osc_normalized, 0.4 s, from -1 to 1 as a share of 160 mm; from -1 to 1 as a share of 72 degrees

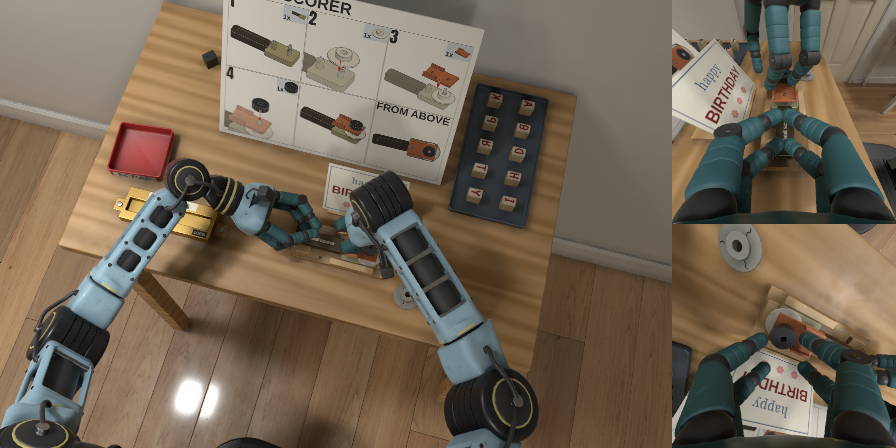R 567 -6 867, 12 8 -99, -56 83 0, 31, tips 18 -24 132, 19 24 131, -19 23 131, -19 -24 131. L 542 93 855, 9 -88 -47, -99 -10 0, 0, tips 19 5 131, 19 -8 130, -19 -7 131, -19 6 130. Base. Camera 177 -91 1964, 33 12 -94, 35 -94 0

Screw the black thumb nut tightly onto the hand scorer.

[-0.087, 0.020, 0.004, -0.005, 0.002, 0.700, 0.43, 0.000, 0.000, 0.000, 0.000, 0.000, 0.000, 0.000, 0.000, 0.000, 0.000, 0.000, 0.000, 0.000, 0.000, 0.000, 0.000, 0.000, 0.000, 0.99, 0.000, 0.000, 0.000, 0.000, -0.008, 0.001, 0.000, 0.000, 0.000, 0.000, 0.000, 0.000, 0.000, 0.000, 0.000]
